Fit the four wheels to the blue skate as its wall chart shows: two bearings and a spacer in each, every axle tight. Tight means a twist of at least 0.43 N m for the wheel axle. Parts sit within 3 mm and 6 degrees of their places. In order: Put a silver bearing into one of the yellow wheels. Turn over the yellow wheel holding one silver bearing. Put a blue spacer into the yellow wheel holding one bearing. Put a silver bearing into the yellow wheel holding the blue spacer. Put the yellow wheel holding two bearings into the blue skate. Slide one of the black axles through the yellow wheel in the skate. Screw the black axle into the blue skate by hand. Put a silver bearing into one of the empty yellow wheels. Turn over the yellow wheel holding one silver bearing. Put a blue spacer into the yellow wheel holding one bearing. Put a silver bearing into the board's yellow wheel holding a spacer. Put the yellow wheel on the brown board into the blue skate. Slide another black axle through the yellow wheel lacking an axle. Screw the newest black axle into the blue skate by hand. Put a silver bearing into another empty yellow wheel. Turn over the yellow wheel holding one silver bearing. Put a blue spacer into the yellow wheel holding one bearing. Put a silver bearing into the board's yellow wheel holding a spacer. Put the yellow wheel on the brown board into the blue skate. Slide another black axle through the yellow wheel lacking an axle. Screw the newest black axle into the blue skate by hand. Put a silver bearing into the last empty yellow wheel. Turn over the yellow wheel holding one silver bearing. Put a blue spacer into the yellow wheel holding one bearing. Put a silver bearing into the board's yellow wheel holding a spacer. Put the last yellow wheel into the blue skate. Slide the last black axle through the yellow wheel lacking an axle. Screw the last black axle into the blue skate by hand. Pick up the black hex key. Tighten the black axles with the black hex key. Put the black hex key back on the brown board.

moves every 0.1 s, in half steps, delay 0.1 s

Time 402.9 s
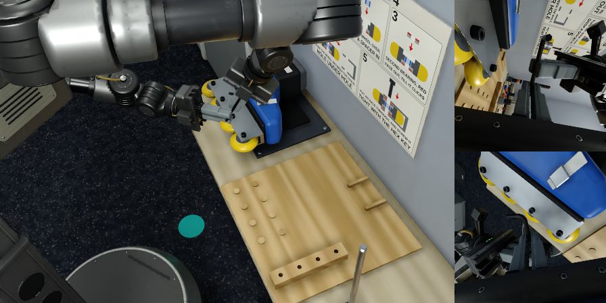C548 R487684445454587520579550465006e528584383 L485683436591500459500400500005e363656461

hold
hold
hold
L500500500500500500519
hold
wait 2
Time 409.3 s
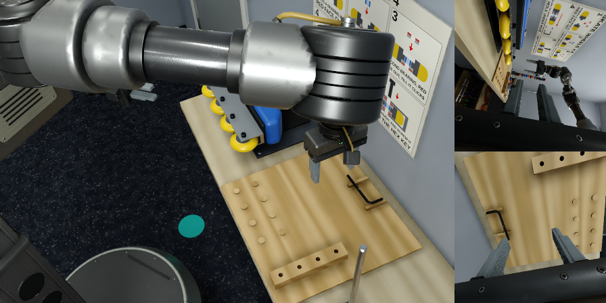C548 R537686391500600500407500464070e526581343 L434684467591500459500400500024e314657480

hold
hold
hold
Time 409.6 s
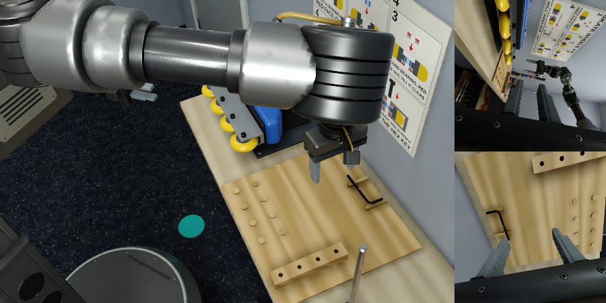C548 R538686391500600500407500464070e526581343 L434684467591500459500400500024e314657480

done
